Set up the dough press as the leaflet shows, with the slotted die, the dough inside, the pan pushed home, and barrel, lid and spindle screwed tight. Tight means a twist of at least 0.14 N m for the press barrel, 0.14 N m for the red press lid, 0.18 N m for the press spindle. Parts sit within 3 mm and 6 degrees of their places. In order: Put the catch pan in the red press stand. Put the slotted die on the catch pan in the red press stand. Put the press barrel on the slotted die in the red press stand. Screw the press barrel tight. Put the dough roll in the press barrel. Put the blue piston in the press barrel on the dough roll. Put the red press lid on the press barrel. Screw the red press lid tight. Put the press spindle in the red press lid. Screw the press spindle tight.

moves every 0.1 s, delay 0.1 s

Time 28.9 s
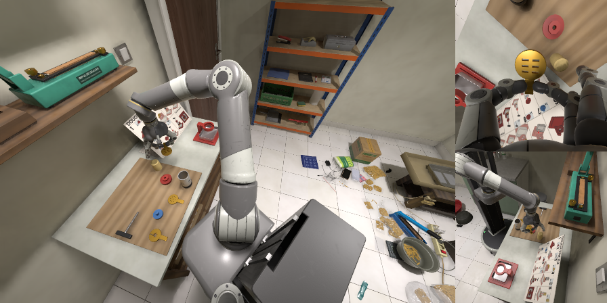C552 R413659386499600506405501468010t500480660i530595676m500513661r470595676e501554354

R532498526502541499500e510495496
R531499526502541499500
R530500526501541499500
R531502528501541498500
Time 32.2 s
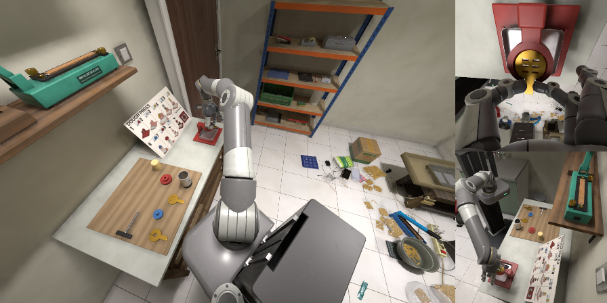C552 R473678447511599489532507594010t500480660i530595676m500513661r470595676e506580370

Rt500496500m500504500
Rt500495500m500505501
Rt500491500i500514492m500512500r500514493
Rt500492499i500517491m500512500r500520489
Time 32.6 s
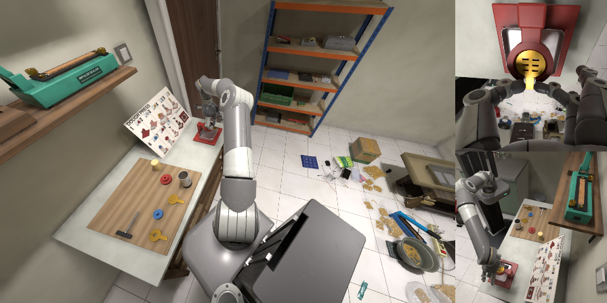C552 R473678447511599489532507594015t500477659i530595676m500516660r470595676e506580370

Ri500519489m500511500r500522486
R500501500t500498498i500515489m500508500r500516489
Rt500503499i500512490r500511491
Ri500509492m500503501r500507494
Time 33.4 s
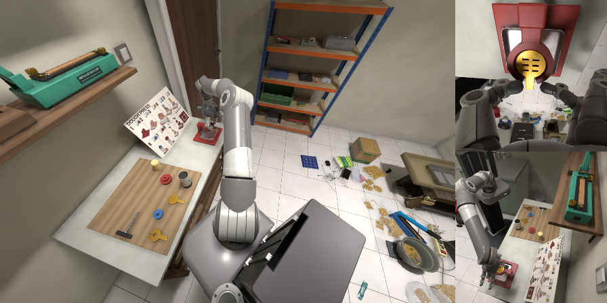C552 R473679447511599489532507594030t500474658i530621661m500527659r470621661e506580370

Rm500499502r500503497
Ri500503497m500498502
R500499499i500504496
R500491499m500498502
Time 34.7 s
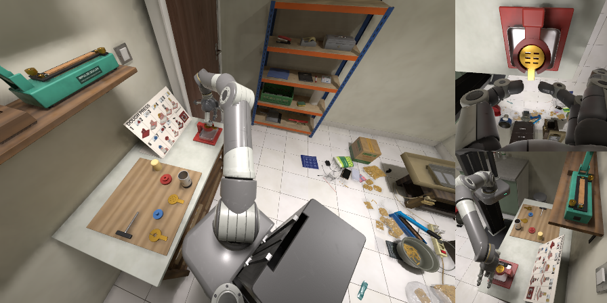C552 R473670447511599489532507594026t500474658i530617663m500523660r470625657e506576368

Rt500470520i500491506m500531518r500483512
Rt500450520i500481511m500548519r500473518
Rt500445511i500484509m500553511r500472517
Rt500458501i500491504r500480511
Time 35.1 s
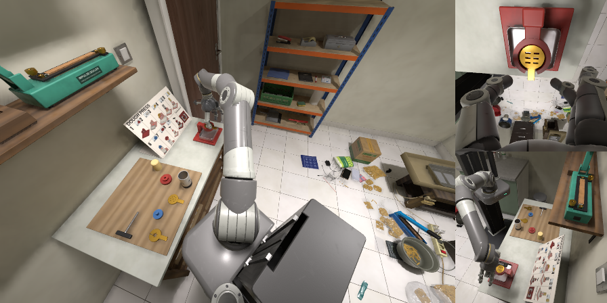C552 R473670447511599489532507594113t500432680i530596677m500568681r470601673e506576368

Rt500476496i500499499
Ri500504497m500510498
Rt500496498i500505496
R499499497t500503499i500496497m500498498r500494500
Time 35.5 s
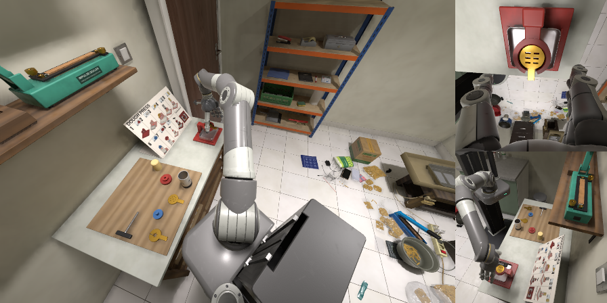C552 R473670447511599489532507594153t500409676i530589680m500589679r470591678e506576368

R496495487500497500500t500511499i500489497m500489499r500488500
R492491475500493500500r500489500
R487488461501489501500t500510499i500494497m500489499r500489499
R483488451501485501500t500508500i500490499m500489500r500489500e516462475
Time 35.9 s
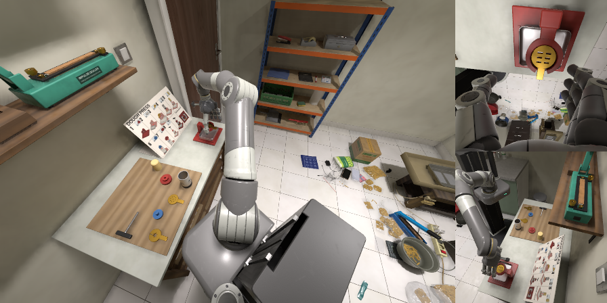C552 R471667439511599490525507597136t500419676i530578678m500578678r470579678e508571365

R482489444501480502500t500507500i500488500m500488500r500489500e516463473
R481490441501475502500t500507500i500487500m500488500r500488500e513464470
R480492439500469503500t500507500i500487500m500488500r500488500e512467470
R480493438500464504500t500507500i500487500m500488500r500489500e512472471
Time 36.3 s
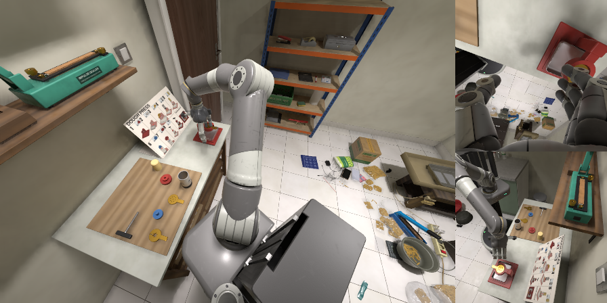C552 R463663415511599497491504599114t500427676i530565678m500564678r470565678e515553353

R481495439499462504500t500508500i500487500m500488500r500488500e512476472
R481496439499461504500t500509499i500488500m500489500r500488500e510481475
R480497440498462504500t500510500i500495500m500495500r500495500e509484478
R480499440497465504500t500510500i500496500m500496500r500495500e507488482
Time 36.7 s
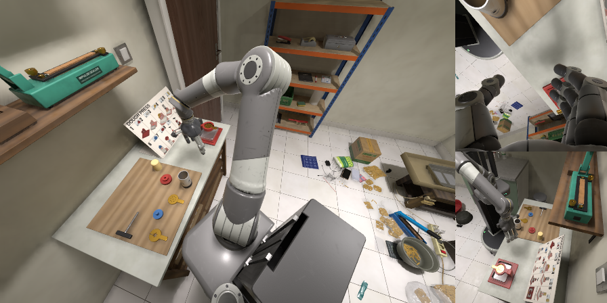C552 R453661384505600502432502573090t500437676i530550678m500550678r470551678e520540337

R480501440497470503500t500511500i500498500r500497500e505491486
R480502441498475502500t500511500e501493489
R481504447498481502500t500505500i500495500m500496500r500496500e498496494
R484505454498487502500i500499500m500499500r500499500e496498498
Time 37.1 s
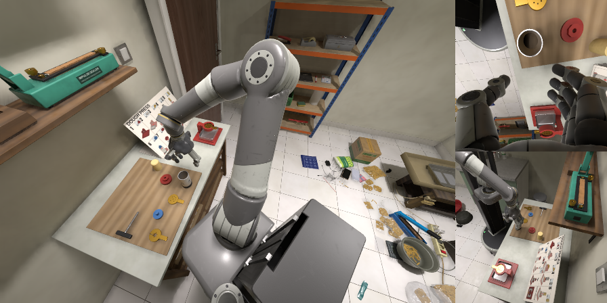C552 R445662358501600502409500541077t500448676i530548678m500548678r470548678e520536332

R488506467498492501500t500505500i500497500m500497500r500497500
R492505480498495501500t500516498i500493499m500493499r500493499
R495503490t500502500i500501500m500501500r500501500
hold
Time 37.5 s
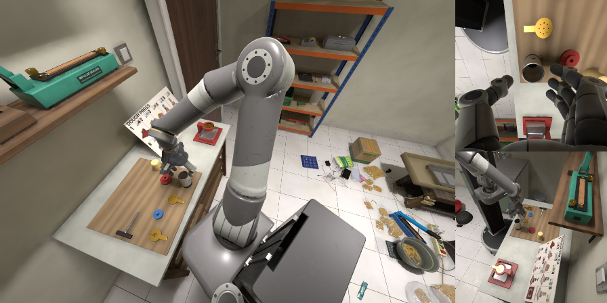C552 R441664348500600500405500533064t500456675i530543677m500543677r470543678e518536332

hold
R500500501500500500500r500502500
R500501501
R501510500
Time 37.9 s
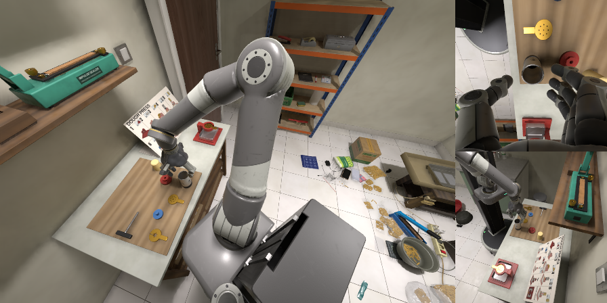C552 R441664348500600500405500533074t500451676i530547678m500547678r470547678e518536332

R502521500
R501527501
R501527501
R500521499
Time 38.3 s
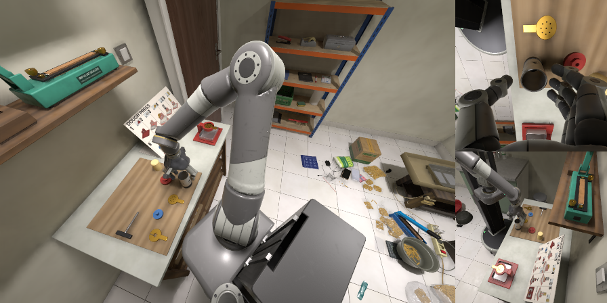C552 R441674348500600499406500533074t500450676i530547678m500547678r470548678e515539336

R500514499
R500507500
hold
R500500500
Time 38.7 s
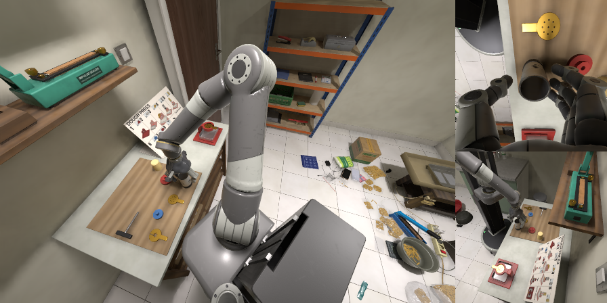C552 R441679348500600500405500533074t500450676i530547678m500547678r470548678e512541340

hold
Rt500503500i500497500m500497500r500497500
Rt500512500i500488500m500488500r500488500
hold
Rt500512500i500488500m500488500r500488500
Rt500512500i500489500m500503500r500489500
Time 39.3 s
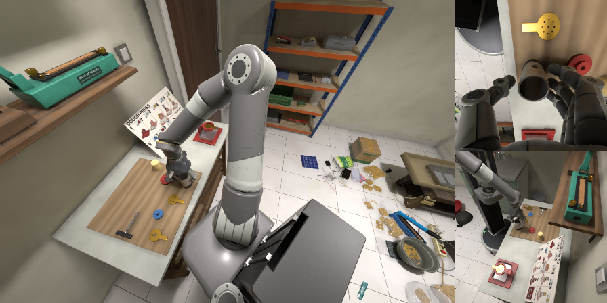C552 R441679348500600500405500533059t500458676i530539678m500540678r470539678e512541340

Rt500503499i500501500m500500499r500500499
Rt500508497i500500499m500494498r500499499
Rt500511495i500498498m500486497r500497498
Rt500513496i500494499m500486498
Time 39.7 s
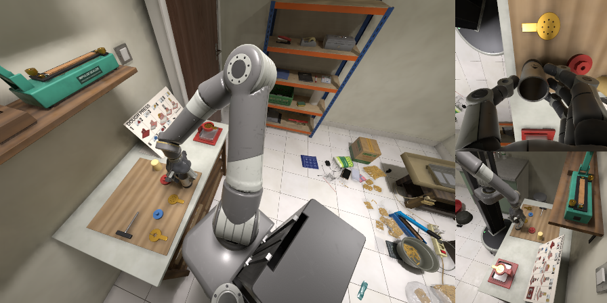C552 R442679348500600500405500533052t500465675i530533677m500540678r470533677e512541340

Rt500516496i500491499m500483498r500492499
Rt500514497m500482497r500494499
Rt500515496i500495499m500479496r500493499
Rt500515496i500496499m500477495
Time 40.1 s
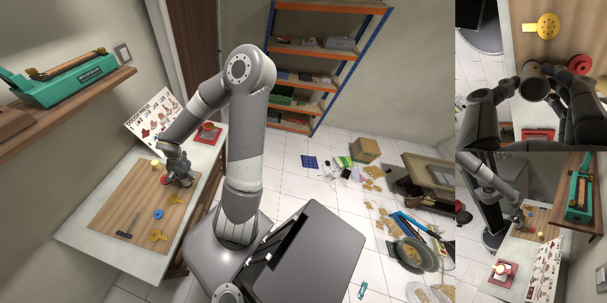C552 R441679348500600500405500533050t500468674i530526676m500541679r470528677e512541340

R500499500t500516496r500494499
R500493500e506499498
R501486502500499500500
R504482514500496500500
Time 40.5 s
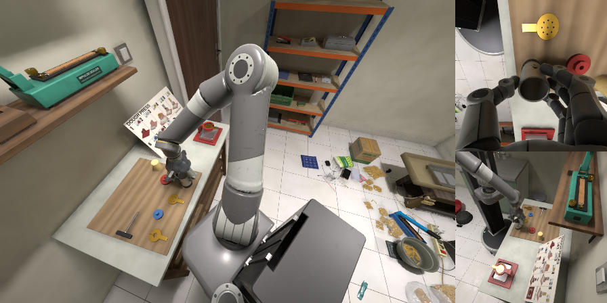C552 R442677348500600500405500532050t500467675i530525676m500540679r470526677e513541340

R506481528500493500500
R510480542500488500500
R512477552499483500500
R513476556500478500500e521513510
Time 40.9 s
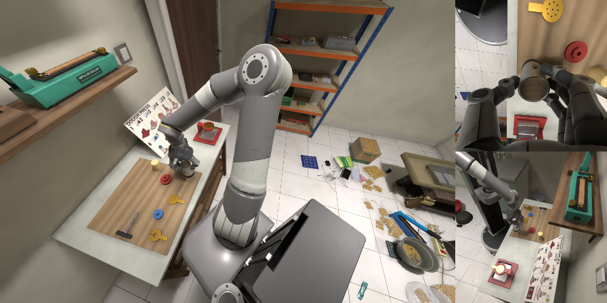C552 R445667365499600500401500514050t500467675i530525676m500540679r470526677e523542339

R513478556500474499500e518515512
R512480554500471499500e516518515
R511482551501469500500e512518515
R512483550501468500500e506515514
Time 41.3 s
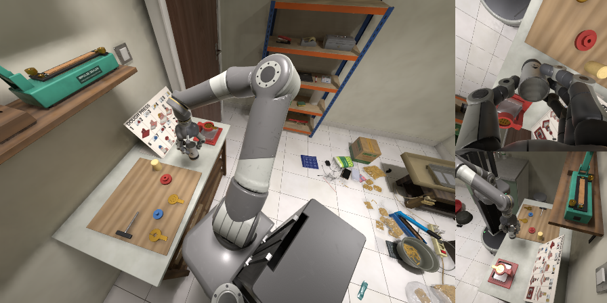C552 R451658389499600499404499471050t500467675i530525676m500540679r470526677e530549345

R511484548501468499500e501514513
R510485548501467499500
R511487549501468500500
R512487552501469500500
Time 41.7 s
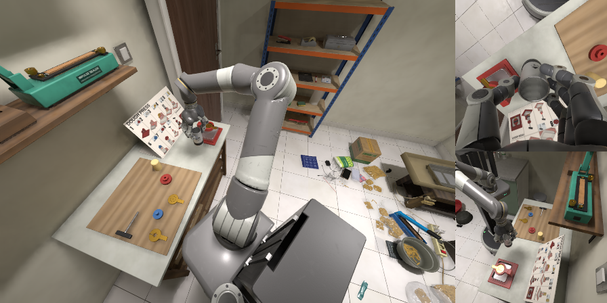C552 R456652408500600499426499433050t500467675i530525676m500540679r470526677e531554350

R512489555501471499500
R512492559501473499500e484523522
R512497558501478500500e482527524
R513503555501483500500e479527522
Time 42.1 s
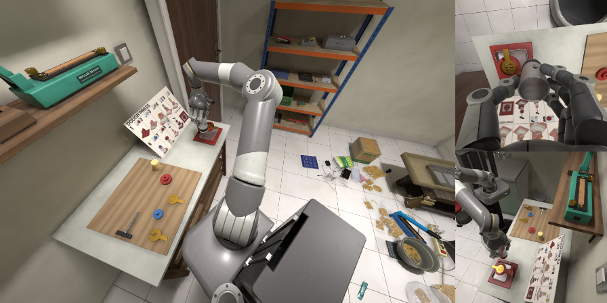C552 R461648433500600499460499408050t500467675i530525676m500540679r470526677e526563358

R510507543501488500500e481524518
R506509527502493499500
R503507514502497499500
R500503505
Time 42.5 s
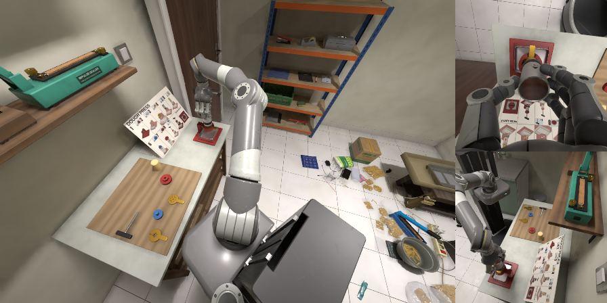C552 R465652450500600499475499403050t500467675i530524676m500540679r470526677e517575367

hold
hold
hold
hold
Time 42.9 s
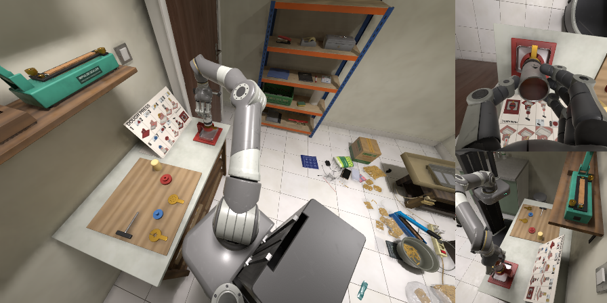C552 R465652450501600500475500403050t500467675i530524676m500540679r470526677e517575367

R500505500
R500511499
R501512499
R501508499
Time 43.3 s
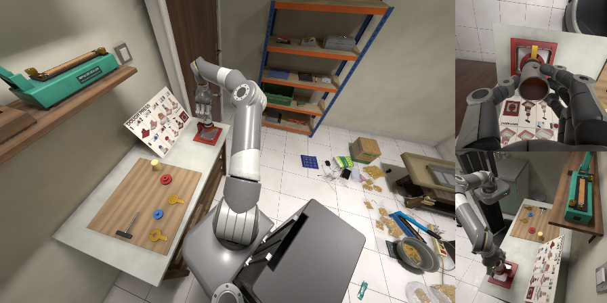C552 R465655450501600500475500403050t500467675i530524676m500540679r470526677e517575367

R500504499
hold
hold
R500500500500513500500i500499500
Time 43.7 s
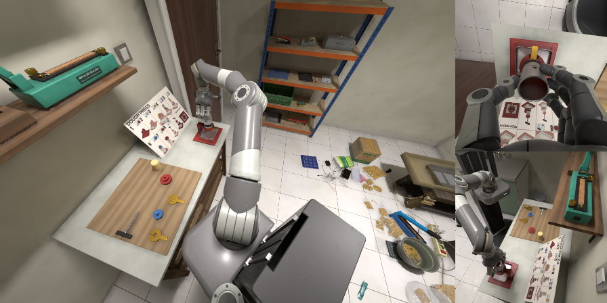C552 R465657450500600500475500403050t500467675i530524676m500539678r470525676e518576367

R501500499500528500500
R501500499501539500500e494488495
R501500498501547500500e484479492
R500500498500551500500e475476489
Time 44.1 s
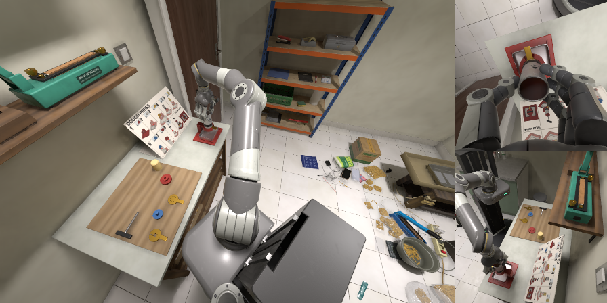C552 R465657450500600500434500425050t500467675i530524676m500539678r470525676e516574366

R500500498500552500500e470476488
R500500498500552500500e471480489
R499499498500551500500
R499499498500550500500
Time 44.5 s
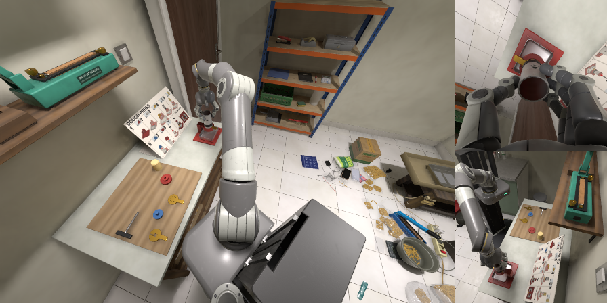C552 R466657449500600500400500495050t500467675i530524676m500539678r470525676e505564362

R499500499500550500500
R499499499500550499500
R498499499500550499500
R498500499500551500500
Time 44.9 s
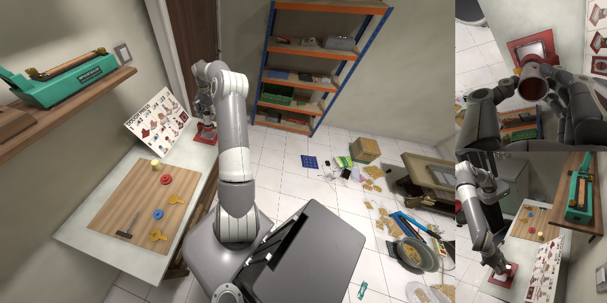C552 R465657448500600500425500566050t500467676i530524676m500539678r470525676e500562360

R498499500500551500500
R498499500500550500500
R498499500500550500500
R498499501500550500500e492500498
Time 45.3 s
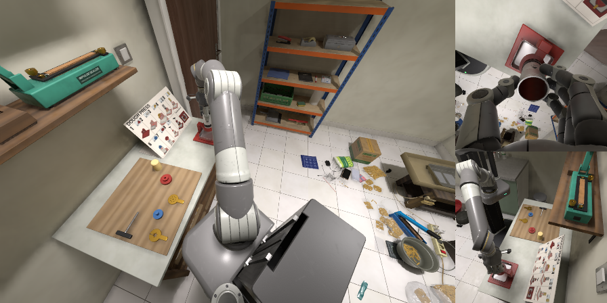C552 R464657448500600500504500600050t500467676i530524676m500539678r470525676e494560358

R499499501500550500500
R499499501500550500500
R499499501500551500500
R499499502500551500500
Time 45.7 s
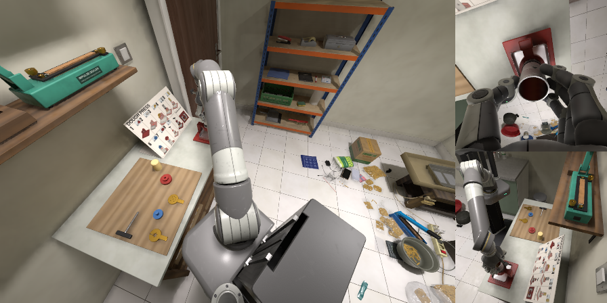C552 R464657449500600500573500568050t500467676i530524676m500539678r470525676e489560357

R500499502500551500500
R500499502500552500500
R500499502500553500500e491501499
R501499502500553500500
